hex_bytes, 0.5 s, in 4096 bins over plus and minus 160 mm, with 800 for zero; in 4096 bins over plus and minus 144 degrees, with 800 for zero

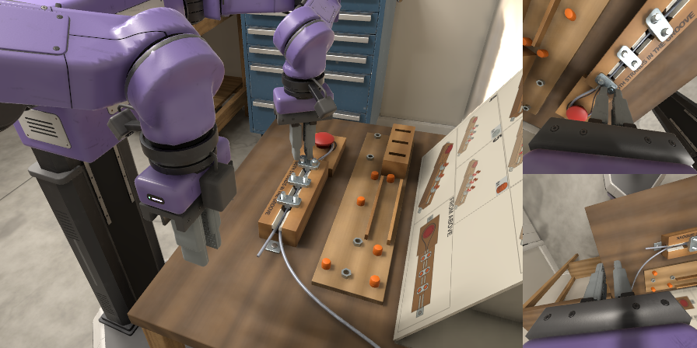R -85 329 307, 0 100 0, 43 0 90, 18. L 55 410 611, 0 100 0, -99 0 -13, 12. Base. Camera 472, -3 60 80, 100 5 0

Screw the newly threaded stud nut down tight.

800800800800800800CFF8148308038008016BBB61800800800
